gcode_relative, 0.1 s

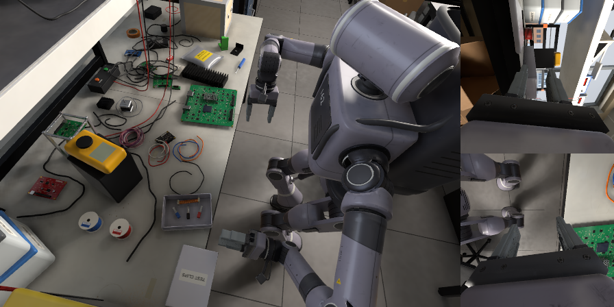R 327 -48 902, -3 20 -98, 99 17 0, 70. L 362 379 792, 100 1 10, -9 -19 98, 36. Camera 355 573 1536, 6 -56 -82, -98 -20 7

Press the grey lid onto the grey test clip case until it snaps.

T2 G91 G1 X-1.4 Y3.6 Z-2.8 A-1.5 B0.5 C3.7 S36.3
